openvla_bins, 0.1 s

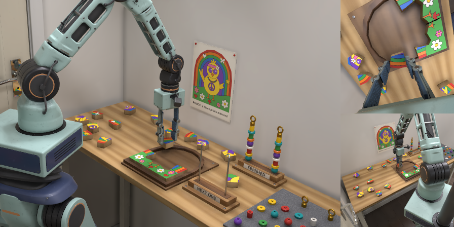R -10 83 1775, -4 92 40, -82 20 -54, 47. Base. Camera 848, 4 -92 -39

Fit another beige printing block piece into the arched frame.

128 131 129 128 128 128 78 128 128 128
